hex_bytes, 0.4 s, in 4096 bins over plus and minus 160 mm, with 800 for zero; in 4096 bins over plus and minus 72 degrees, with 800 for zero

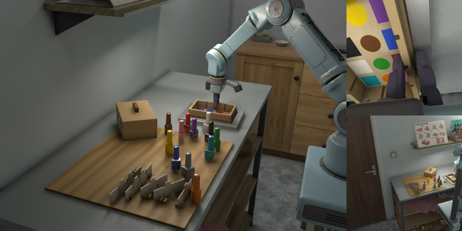R 184 592 1451, 0 100 0, 34 0 94, 15. Base. Camera 634, 1 41 91, 100 -2 0

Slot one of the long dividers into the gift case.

8326A95678018027DECB9800800800
